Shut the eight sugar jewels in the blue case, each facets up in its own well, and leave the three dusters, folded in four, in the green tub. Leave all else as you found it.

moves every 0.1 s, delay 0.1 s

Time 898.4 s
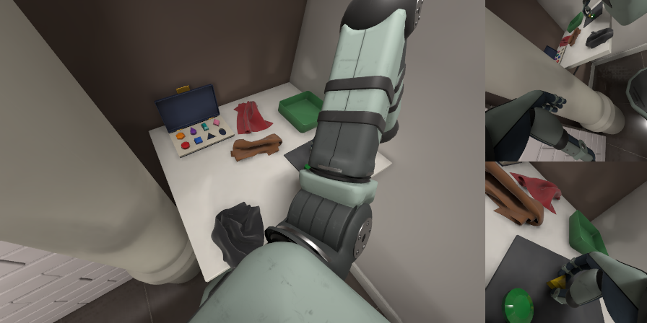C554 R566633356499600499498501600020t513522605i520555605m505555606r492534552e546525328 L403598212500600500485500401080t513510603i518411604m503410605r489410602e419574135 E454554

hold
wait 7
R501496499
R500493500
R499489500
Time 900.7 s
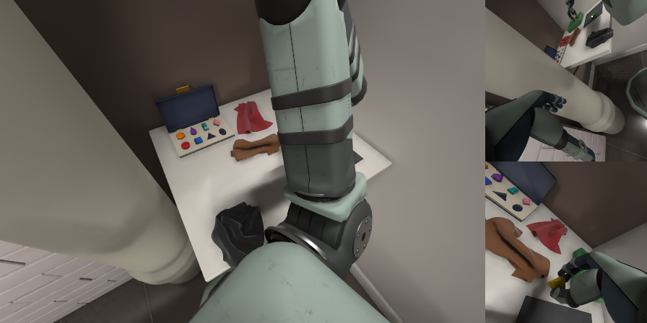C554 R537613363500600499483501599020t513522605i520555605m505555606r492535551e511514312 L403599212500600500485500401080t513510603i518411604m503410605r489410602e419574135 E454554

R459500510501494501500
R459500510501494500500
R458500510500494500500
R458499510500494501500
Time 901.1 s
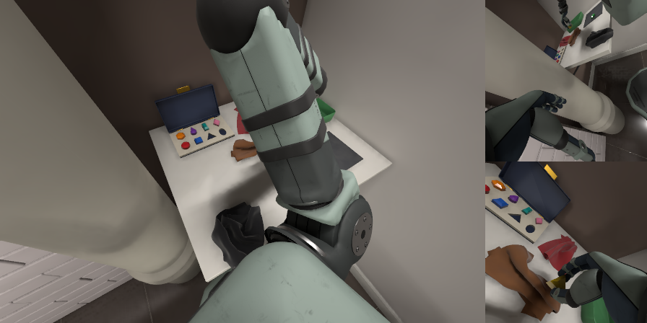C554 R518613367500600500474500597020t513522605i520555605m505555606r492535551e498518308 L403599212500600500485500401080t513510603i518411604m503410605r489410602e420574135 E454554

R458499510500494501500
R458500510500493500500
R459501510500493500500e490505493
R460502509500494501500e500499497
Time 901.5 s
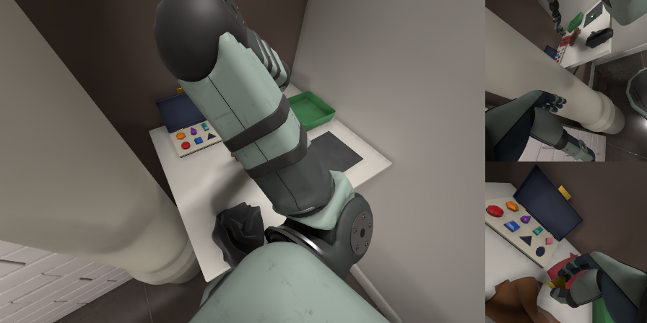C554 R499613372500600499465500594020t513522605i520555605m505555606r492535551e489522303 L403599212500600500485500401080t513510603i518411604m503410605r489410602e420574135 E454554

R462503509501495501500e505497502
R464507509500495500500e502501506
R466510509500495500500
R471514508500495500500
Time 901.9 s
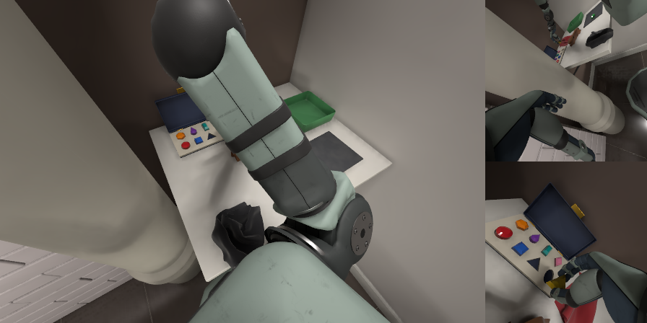C554 R481615376500600499457500590020t513522605i520555605m505555606r492535551e489522303 L403599212500600500485500401080t513510603i518411604m503410605r489410602e420574135 E454554

R476517506501496501500
R482518504501497501500
R488518503500498500500
R493515502
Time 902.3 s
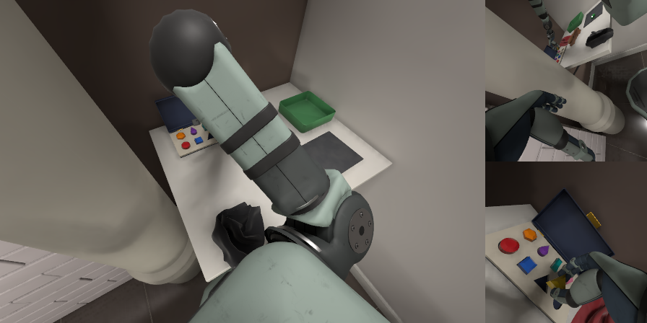C554 R470622379499600500452500588020t513522605i520555605m505555606r492535551e485528306 L403599212500600500485500401080t513510603i518411604m503410605r489410602e420574135 E454554

R497512501
R500509500
R501507500t499506499r500500499
hold
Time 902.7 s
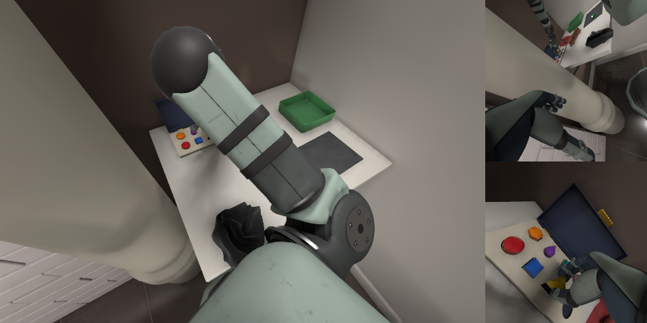C554 R467628379500600499451500587020t513522605i520555605m505555606r492535551e483532309 L403599212500600500485500401080t513510603i518411604m503410605r489410602e420574135 E454554

hold
hold
hold
hold
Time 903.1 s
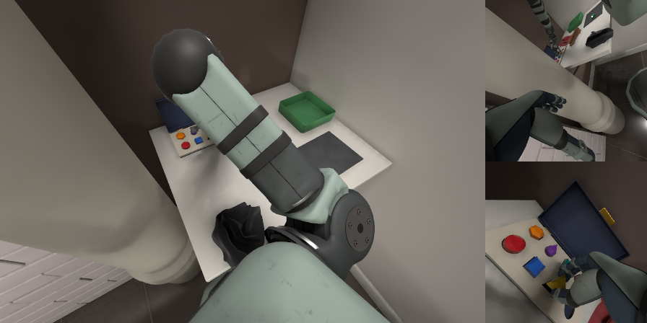C554 R467629379500600500451500587020t511522605i520554605m505555606r492535551e483533309 L403599212500600500485500401080t513510603i518411604m503410605r489410602e420574135 E454554

R502500500
Rt502506499
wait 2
R502501500
R502502501
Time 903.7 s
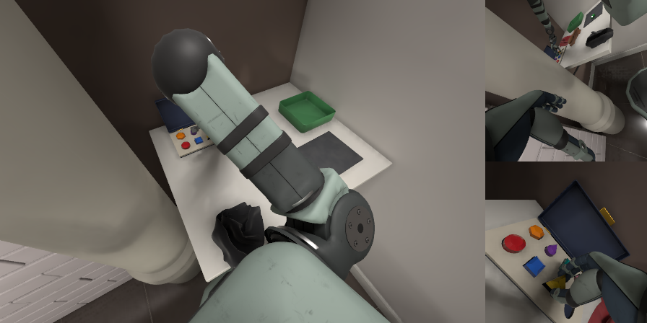C554 R467629379500600500451500587020t513522605i520554605m505555605r492535551e483533309 L403599212500600500485500401080t513510603i518411604m503410605r489410602e420574135 E454554

R502503501
R502503501
R501503501500499500500
R501503500
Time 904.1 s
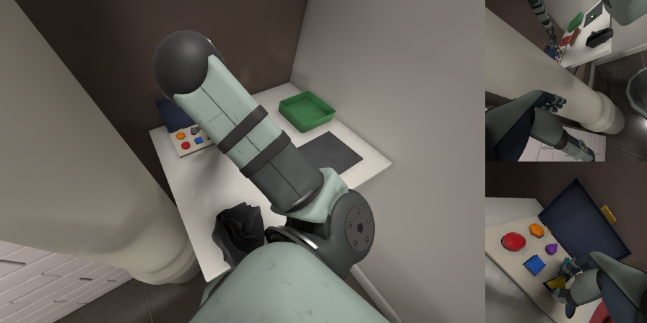C554 R467630380500600500451500587020t513522605i520554605m505555605r492535551e483534310 L403599212500600500485500401080t513510603i518411604m503410605r489410602e420574135 E454554

R502502500
hold
hold
hold
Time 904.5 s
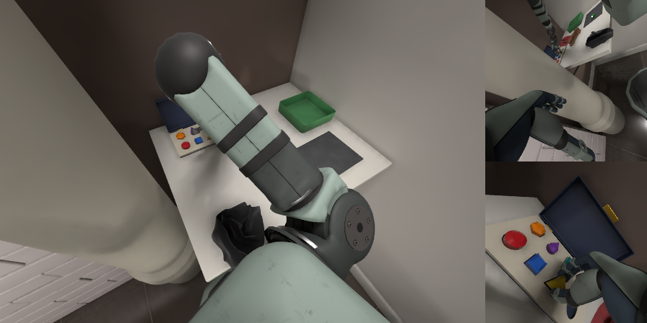C554 R468631380500600500451500587020t513522605i520554605m505555605r492535551e483534311 L403599212500600500485500401080t513510603i518411604m503410605r489410602e420574135 E454554

hold
R501500500
hold
R501501500
hold
R501501500
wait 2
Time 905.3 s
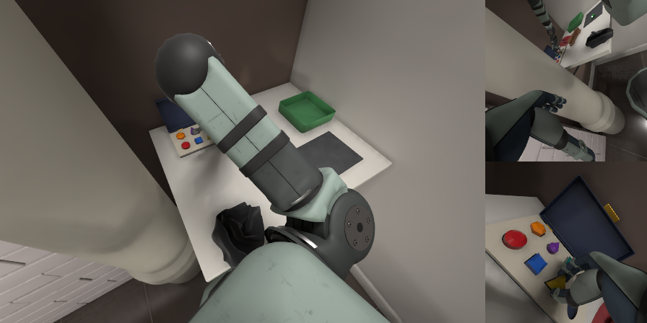C554 R467631380500600500450500587020t513522605i520554605m505555605r492535551e483535311 L403599212500600500485500401080t513510603i518411604m503410605r489410602e420574135 E454554

R501501500
hold
hold
R502501500
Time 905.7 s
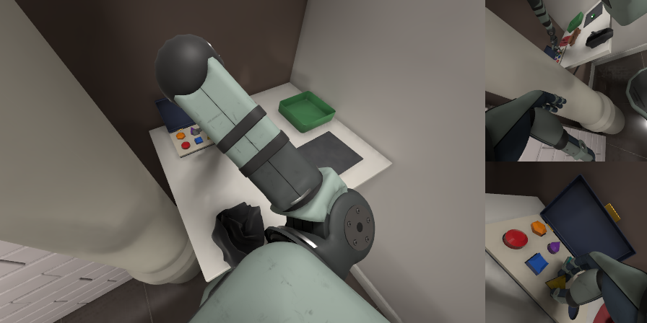C554 R467632380500600500450500587020t513522605i520554605m505555605r492535551e483535311 L403599212500600500485500401080t513510603i518411604m503410605r489410602e420574135 E454554

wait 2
R501501500
hold
R501500500
hold
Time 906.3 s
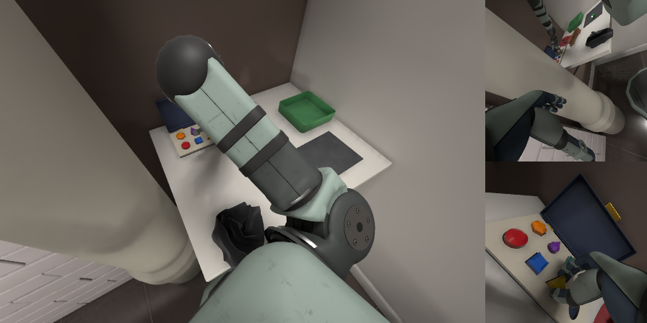C554 R467632380500600500450500587020t513522605i520554605m505555605r492535551e482535312 L403599212500600500485500401080t513510603i518411604m503410605r489410602e420574135 E454554

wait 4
Rt500505499i500498500m500498499
Rt500502500i500499500m500499500
R501499499t500499500i500500499m500501500
Ri500501500
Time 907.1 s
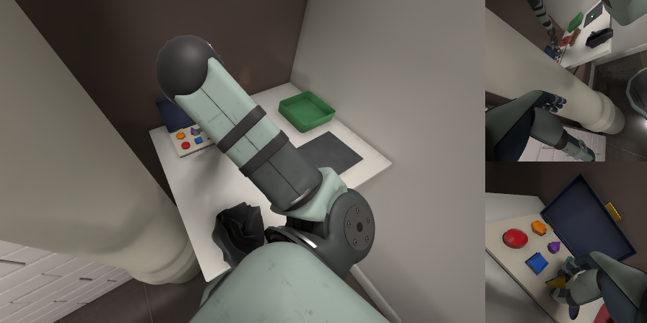C554 R467632380500600500450500587021t512521605i520555606m505555606r492535551e482535312 L403599212500600500485500401080t513510603i518411604m503410605r489410602e420574135 E454554

Rt500499500i500501500m500501500
Rt500499500i500502500m500501500
Rt500497500i499503500m500503500
Rt500496500i499506500m500506500r500500501
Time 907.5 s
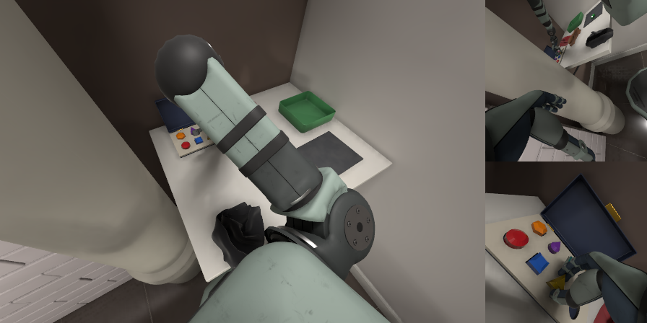C554 R467632380500600500450500587024t512520605i520557605m505556606r492535551e482535311 L403599212500600500485500401080t513510603i518411604m503410605r489410602e420574135 E454554

Rt500498500r500499503
Ri500502500m500503500r500499504
hold
Rm500499500r500500502
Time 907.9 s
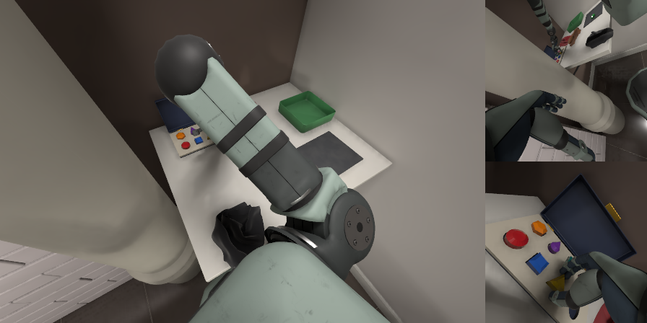C554 R467632380500600500450500587032t512517605i520562606m505562606r492534554e482535311 L403599212500600500485500401080t513510603i518411604m503410605r489410602e420574135 E454554

hold
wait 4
R502497500
R502494500
R501491500
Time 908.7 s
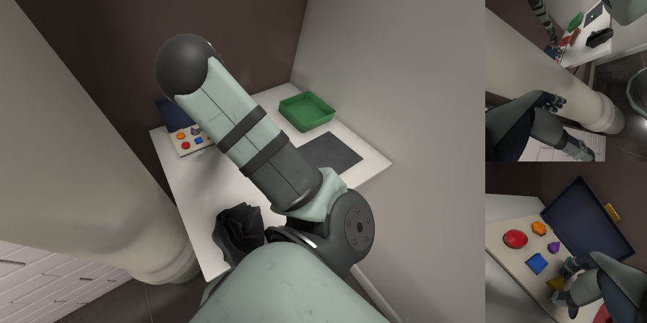C554 R468631380500600500451500587031t512517605i520561606m505561606r492534555e483535311 L403599212500600500485500401080t513510603i518411604m503410605r489410602e420574135 E454554

R501488500
R502486500
R501486500
R501489501
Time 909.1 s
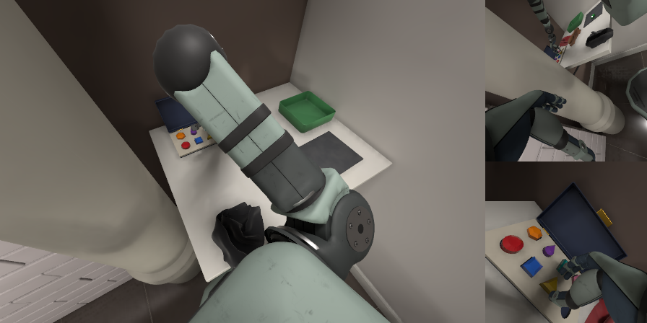C554 R468626380500600500451500587031t512517605i520561606m505561606r492534555e484532309 L403599212500600500485500401080t513510603i518411604m503410605r489410602e420574135 E454554

R501493500
R501496500
R501498500
hold
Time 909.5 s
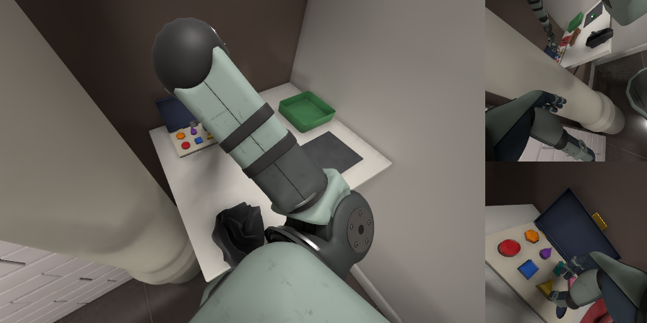C554 R467624380500600500451500587031t512517605i520561606m505561606r492534555e485530308 L403599212500600500485500401080t513510603i518411604m503410605r489410602e420574135 E454554

hold
R506496498500499500500
R511492496500498500500t500497500i500503500m500504500
R517487493500496501500t500494500i500507500m500507500
R523484491500494501500t500491500i500510500m500510500
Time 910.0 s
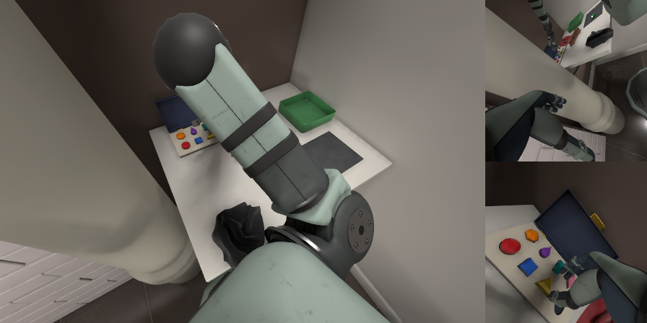C554 R469622379500600500449500586033t512517605i520562606m505562606r492534555e486528308 L403599212500600500485500401080t513510603i518411604m503410605r489410602e420574135 E454554

R530483488500492500500t500492500
R535484486500491500500
R538487484500490500500
R539491483500489500500
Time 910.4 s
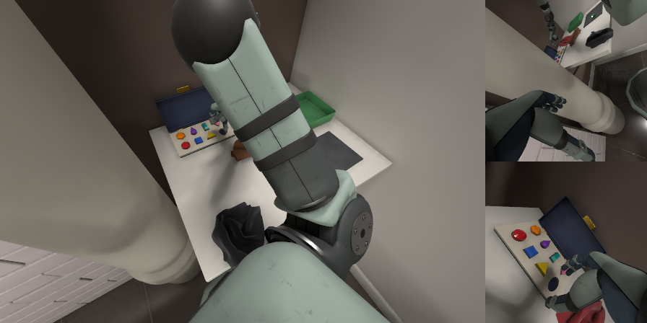C554 R482615374500600500440500580051t512508605i520571606m505571606r492534555e494520307 L403599212500600500485500401080t513510603i518411604m503410605r489410602e420574135 E454554

R540496483500489500500
R541499483500489500500
R541500483500489500500e531494512
R542501483500489500500e532496511
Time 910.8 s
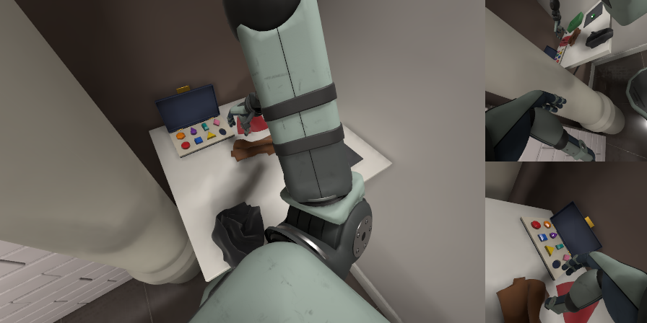C554 R499613366500600500427499569052t512507605i520572606m505571606r492534555e508514311 L403599212500600500485500401080t513510603i518411604m503410605r489410602e420574135 E454554

R542501482500488500500
R541501482500488500500
R542500482500489500500
R542501483500489500500e525503509
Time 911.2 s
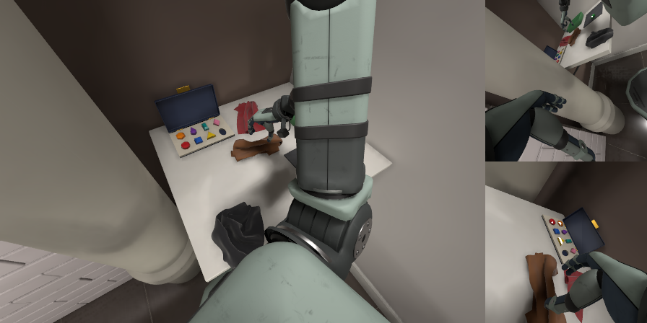C554 R517613358499600501416499555052t512507605i520572606m505572606r492534555e524513315 L403598212500600500485500401080t513510603i518411604m503410605r489410602e420574135 E454554

R541501483500488499500e518507512
R540502483500489499500e521506510
R539505483500489500500
R539509483499489500500
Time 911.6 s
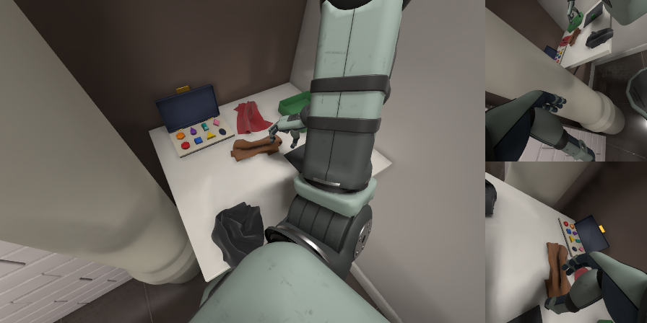C554 R534614351500600501408499540052t512507605i520572606m505572606r492534555e534515318 L403599212500600500485500401080t513510603i518411604m503410605r489410602e420574135 E454554

R537515484499490500500
R534519486500491500500
R528520489500493499500
R523519490500494499500
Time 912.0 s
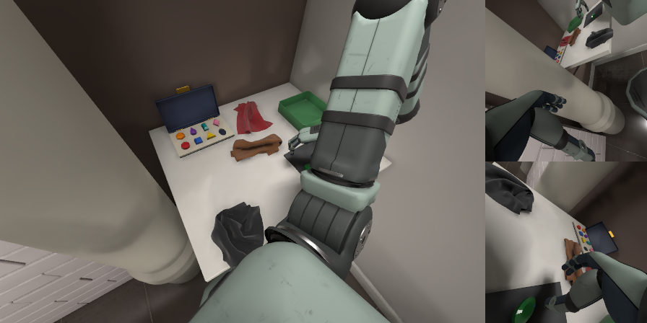C554 R550620344499600500403499525052t512507605i520572606m505572606r492534555e547520323 L403599212500600500485500401080t513510603i518411604m503410605r489410602e419574135 E454554

R516515492500496500500
R511510495500497500500
R506505498
hold
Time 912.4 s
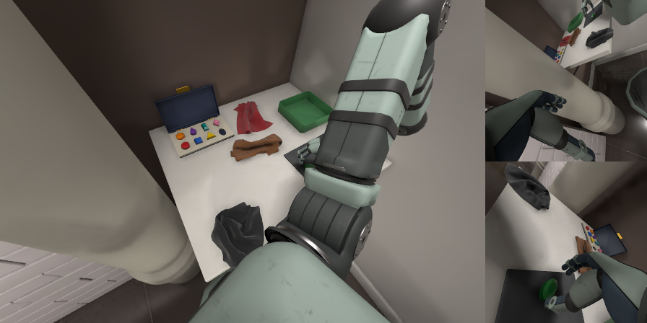C554 R558627341499600500402499518052t512507605i520572606m505572606r492534555e554526327 L403599212500600500485500401080t513510603i518411604m503410605r489410602e419574135 E454554

R500500499
hold
hold
R501501500
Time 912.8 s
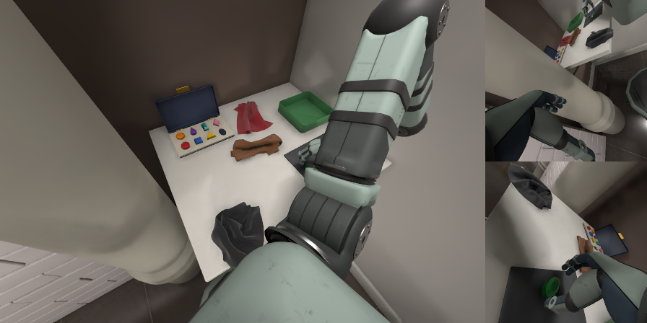C554 R558628340500600500402500518052t512507605i520572606m505572606r492534555e555527327 L403599212500600500485500401080t513510603i518411604m503410605r489410602e420574135 E454554

R501503500500499500500
R500504500
R500505501
R501505500
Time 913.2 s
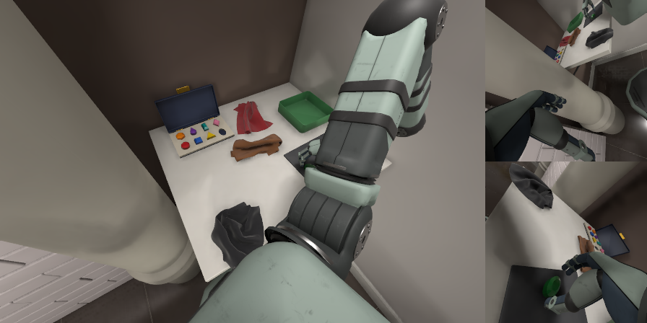C554 R558629341500600500401500517052t512507605i520572606m505572606r492534555e555527327 L403599212500600500485500401080t513510603i518411604m503410605r489410602e419574135 E454554

R501504499
R501504499
R500504499
R500504500
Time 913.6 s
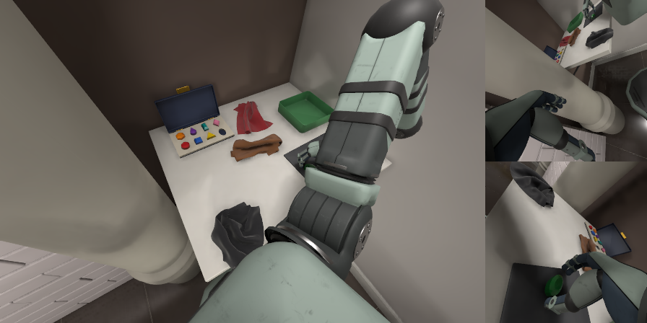C554 R558631341500600500401500517052t512507605i520572606m505572606r492534555e556529328 L403599212500600500485500401080t513510603i518411604m503410605r489410602e419574135 E454554

R500504500
R501504500
R501503499
R500502499
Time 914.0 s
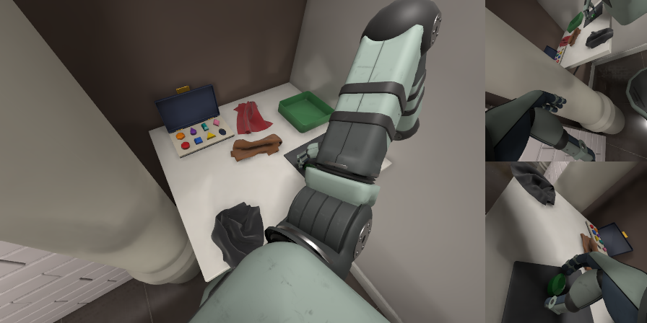C554 R558633341500600500401500517052t512507605i520572606m505572606r492534555e557530329 L403599212500600500485500401080t513510603i518411604m503410605r489410602e419574135 E454554

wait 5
R500500499
hold
hold
hold
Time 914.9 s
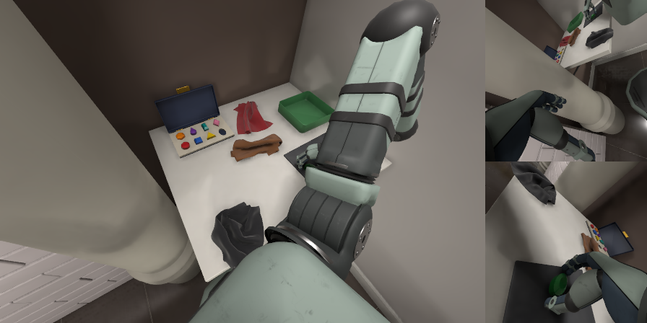C554 R558634341500600500401500517052t512507605i520572606m505572606r492534555e557531329 L403599212500600500485500401080t513510603i518411604m503410605r489410602e419574135 E454554

Ri500497500m500496500
Rt500501500i500496500m500495500
Ri500496500m500495500
Ri500496500m500495500
Rt500502500i500495500m500494500
Ri500495500m500494500
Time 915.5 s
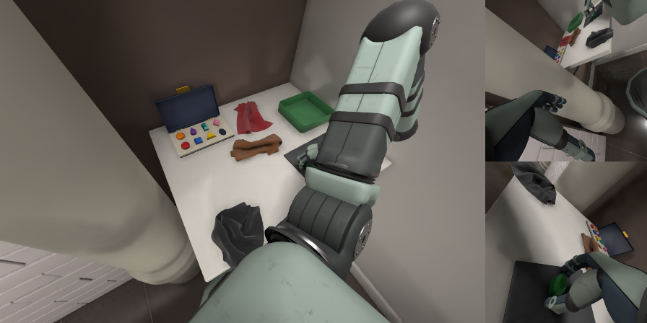C554 R558634341500600500401500517047t512507605i520567606m505566606r492534555e557531329 L403599212500600500485500401080t513510603i518411604m503410605r489410602e419574135 E454554

Ri500494500m500494500
Rt500502500i500494500m500494500
Ri500494500m500494500
Rt500503500i500494500m500494500
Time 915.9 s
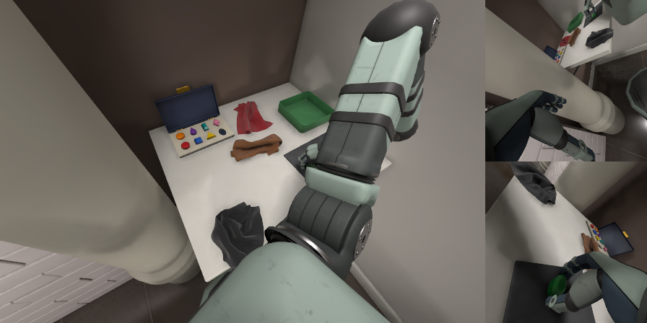C554 R558634341500600500401500517038t512509605i520560606m505558606r492534555e557531329 L403599212500600500485500401080t513510603i518411604m503410605r489410602e419574135 E454554

Rt500498499i500494499m500500499
Ri500494500
Rt501505500i500499500m500496499
Rt501507500i500500499m500495499r500500498
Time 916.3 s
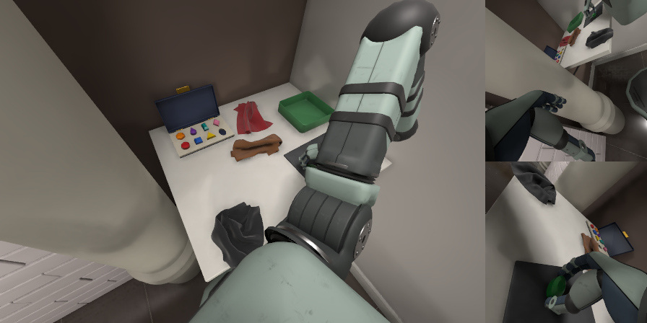C554 R558634341500600500401500517036t512506604i520554606m505556605r492534555e557531329 L403599212500600500485500401080t513510603i518411604m503410605r489410602e419574135 E454554

Rt501508500i500498499m500495499
Rr500500497
hold
Rm500496499r500501498
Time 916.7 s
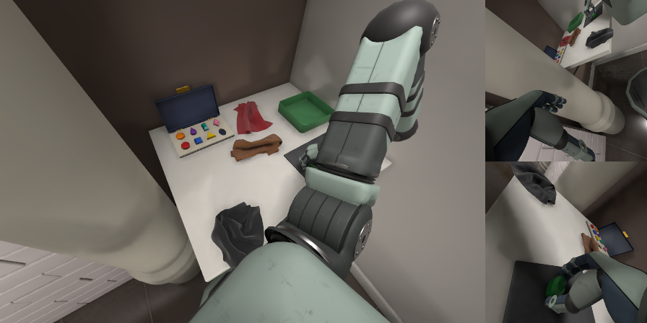C554 R558634341500600500401500517034t513508605i520554605m505554605r492534553e557531329 L403599212500600500485500401080t513510603i518411604m503410605r489410602e419574135 E454554

hold
hold
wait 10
R500496499
R500492499
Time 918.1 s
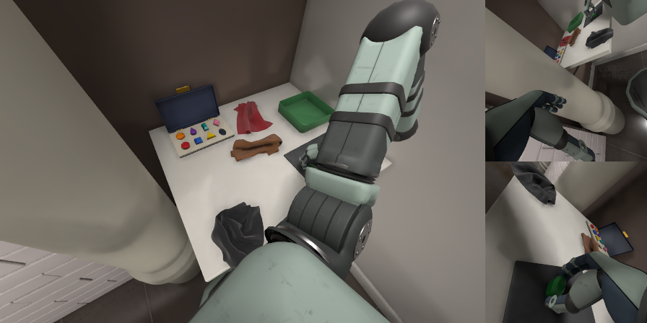C554 R558634341500600500401500517033t513508605i520554606m505554606r492535551e557531329 L403599212500600500485500401080t513510603i518411604m503410605r489410602e419574135 E454554

R499488500
R497484501
R494480503500502500500
R490477506500503500500
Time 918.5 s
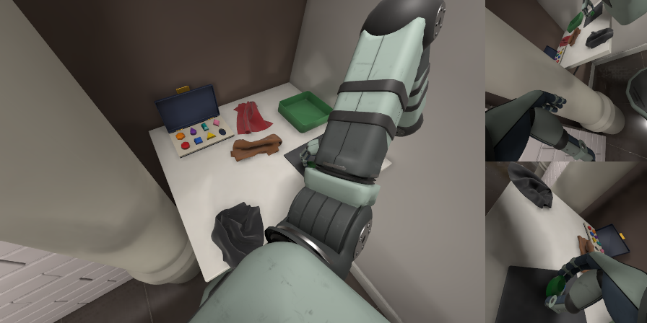C554 R557628341500600500402500517033t513508605i520554606m505554606r492535551e554527328 L403599212500600500485500401080t513510603i518411604m503410605r489410602e419574135 E454554

R485476508500505500500
R480476511500506500500
R474479514500507501500
R470483517500508501500
